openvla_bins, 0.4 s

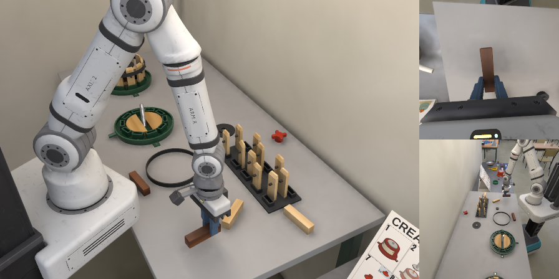R 2 223 1081, 2 81 59, -57 -48 67, 22. Base. Camera 896, -2 -80 -60

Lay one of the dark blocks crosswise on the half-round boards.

126 74 185 128 130 130 33 128 128 128
